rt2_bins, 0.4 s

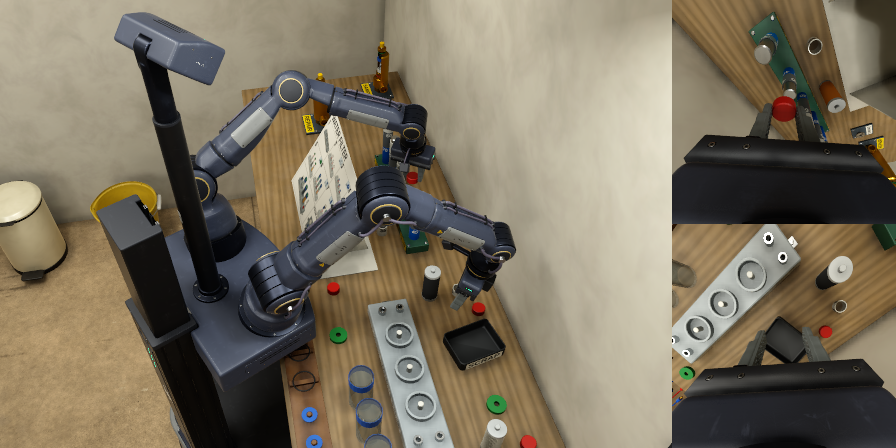R 439 -398 186, -12 21 -97, 87 49 -1, 52. L 605 -26 214, 18 11 -98, -51 86 0, 33. Base. Camera -315 -980 1416, 39 56 -73, 81 -58 -2

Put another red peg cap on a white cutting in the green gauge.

0 171 163 80 141 135 88 134 162 191 140 127 128 86 200 128 128 128
